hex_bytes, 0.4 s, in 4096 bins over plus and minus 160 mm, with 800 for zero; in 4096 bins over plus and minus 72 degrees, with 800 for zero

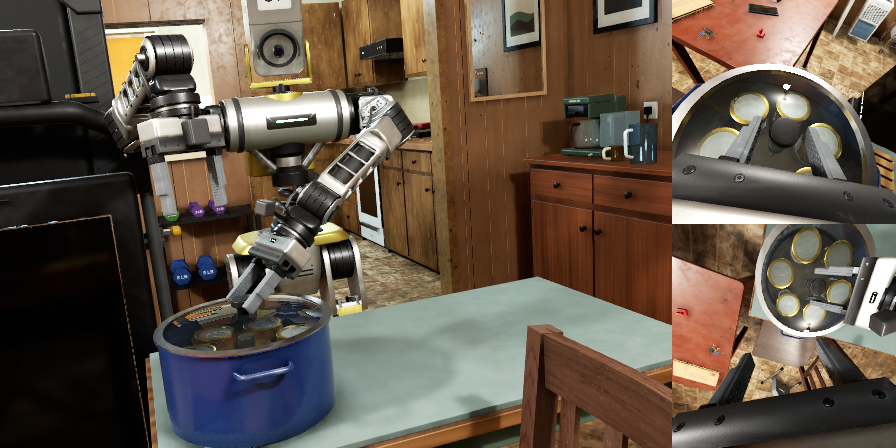R -214 116 887, 9 99 -10, 66 2 75, 78. L -179 294 973, -64 65 -42, -55 0 84, 54. Base. Camera 492, -2 18 98, 100 9 0

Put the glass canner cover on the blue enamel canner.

8008008008008008004A583B7FC7D48008008007CE800800800
